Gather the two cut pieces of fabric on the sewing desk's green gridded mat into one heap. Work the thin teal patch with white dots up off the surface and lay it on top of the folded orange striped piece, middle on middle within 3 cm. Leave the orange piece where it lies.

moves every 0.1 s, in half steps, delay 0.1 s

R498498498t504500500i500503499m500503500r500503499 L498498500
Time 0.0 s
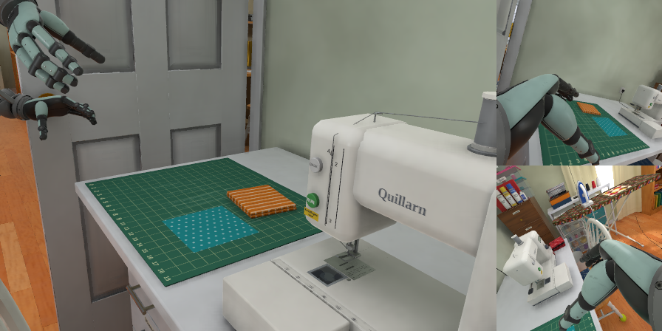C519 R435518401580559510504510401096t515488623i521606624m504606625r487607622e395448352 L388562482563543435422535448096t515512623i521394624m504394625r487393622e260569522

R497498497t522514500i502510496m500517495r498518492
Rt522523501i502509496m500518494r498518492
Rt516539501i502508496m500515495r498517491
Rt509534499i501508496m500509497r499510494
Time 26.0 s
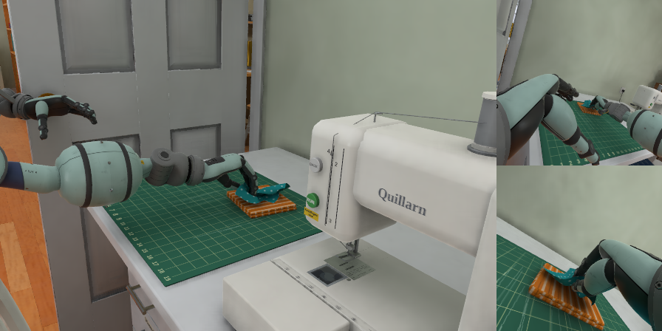C519 R499592461559577525570436530000t515542625i522554626m504547626r488547622e386558391 L388562482563543435422535448096t515512623i521394624m504394625r487393622e260569523

hold
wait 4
Rt506543474i497472486m501487492r500501500
Rt503527486i498485492m500498496r499507501
Rt501499497i499507499m500512498r499517501
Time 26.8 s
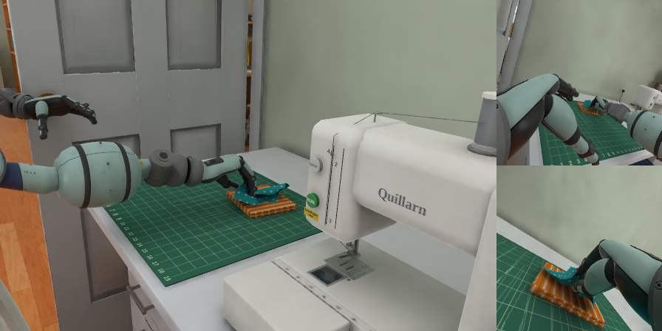C519 R499593461559577526570436530000t515542625i522554626m504547626r488547622e386558391 L388562482563543435422535448096t515512623i521394624m504394625r487393622e260569523

Rt500483500i500515499m500518500r500520500
Rt500478501i501515500m500521501
Rm500513501r501508499
Rt500493500i500503500m500505500
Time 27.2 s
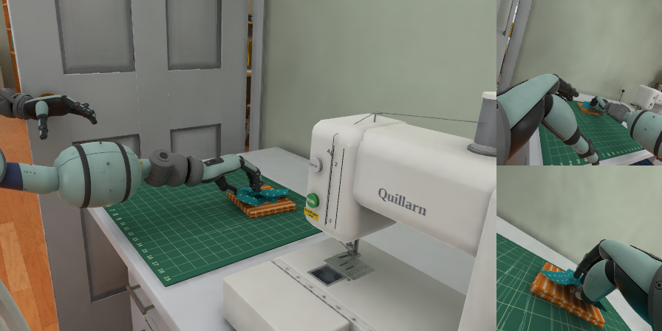C519 R499593461559577526570436530021t515530624i521567625m504565625r487567622e386558391 L388562482563543435422535448096t515512623i521394624m504394625r487393622e260569523

hold
hold
Rt499496501
hold
Rt499495501
hold
Rt500494501
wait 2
R495492495t500493502
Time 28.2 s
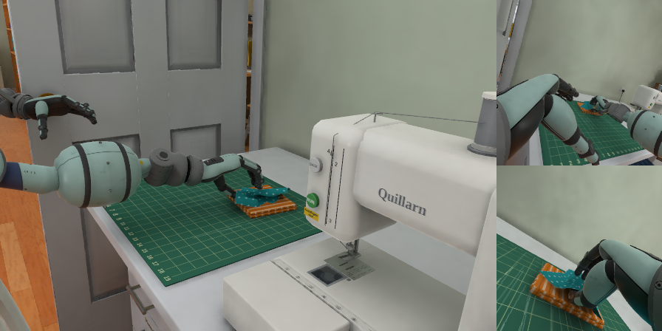C519 R499592461559577526570436530030t515525624i521570626m504570625r488570621e386558391 L388562482563543435422535448096t515512623i521394624m504394625r487393622e260569523

R489488494
R480488487497502503500
R469486481497502505500t500496500
R458478476496500507500
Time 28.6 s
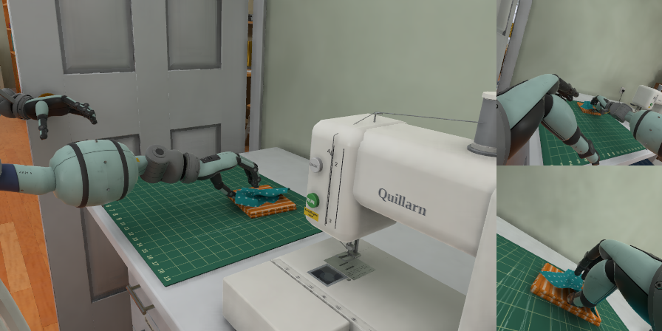C519 R496591459558578524572437531035t515520626i521570625m504570625r488570621e385559388 L388562482563543435422535448096t515512623i521394624m504394625r487393622e260569523

R448464476496500509500t500503499
R444446473495500513500t500504499
R444434475495500515500t500504499
R448424476493498515500
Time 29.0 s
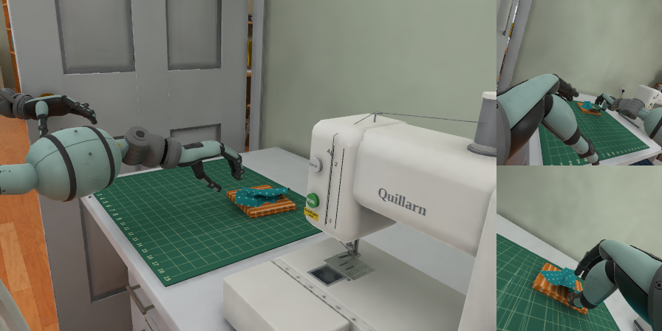C519 R485582455552583522576444532033t515522625i521570625m504570625r488570621e385557374 L388562482563543435422535448096t515512623i521394624m504394625r487393622e260569523

R455426480493498515500e532460468
R467438484495500511500e530464484
R478456489496500507500e525476499
R489474495
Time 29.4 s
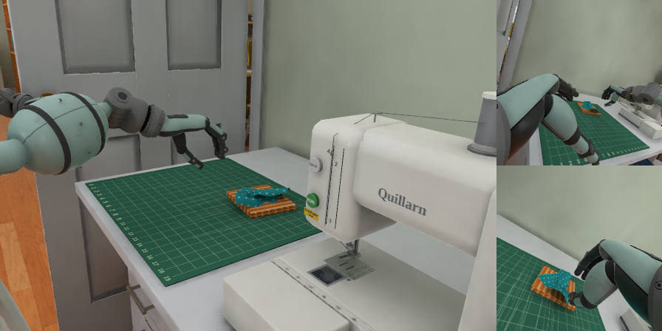C519 R477569451544588518581452534032t515523624i521570625m504570625r488570621e389550363 L388562482563543435422535448096t515512623i521394624m504394625r487393622e260569523

R497490497500500502500
hold
hold
hold
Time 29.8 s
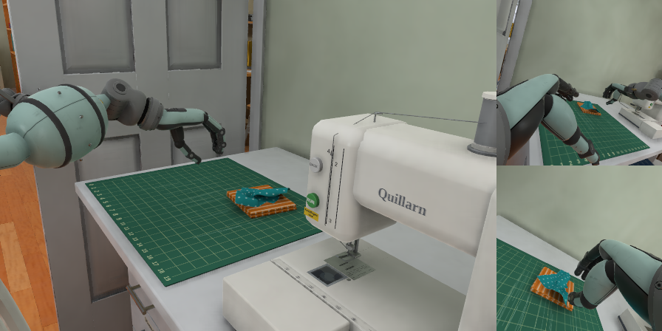C519 R476567451543588518581453535032t515523624i521570625m504570625r488570621e390549362 L388562482563543435422535448096t515512623i521394624m504394625r487393622e260569523

hold
hold
hold
hold
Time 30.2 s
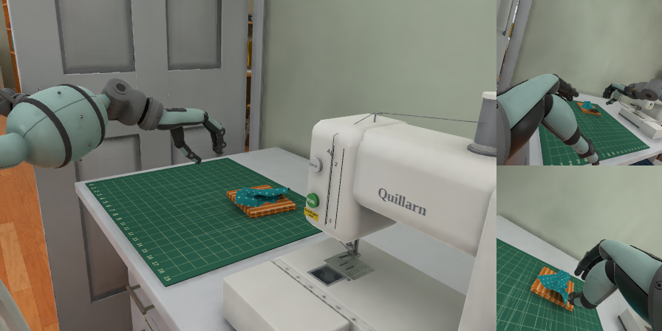C519 R476567451543588518581453535032t515523624i521570625m504570625r488570621e390548362 L388562482563543435422535448096t515512623i521394624m504394625r487393622e260569523

hold
hold
hold
hold
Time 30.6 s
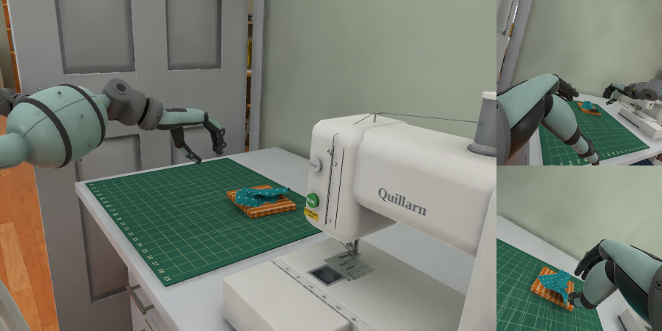C519 R476567451543588518581453535032t515523624i521570625m504570625r488570621e390548362 L388562482563543435422535448096t515512623i521394624m504394625r487393622e260569523

done
